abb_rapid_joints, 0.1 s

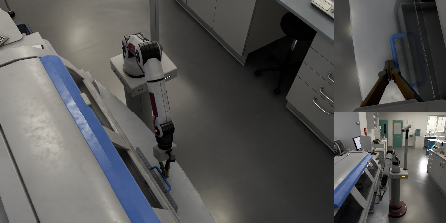R joints 15 48 93 -18 18 -2, 653 -200 794, 33 -19 -92, 2 -98 21, 0. Camera 1263 -591 2315, -50 32 -81, 53 85 1
MoveAbsJ [15.3,48.4,92.9,-18.3,17.6,-1.8], vmax, fine, tool0;
g_MoveTo 0.0;

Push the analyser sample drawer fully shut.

MoveAbsJ [16.7,49.0,91.8,-21.1,17.8,-0.3], vmax, fine, tool0;
g_MoveTo 0.2;
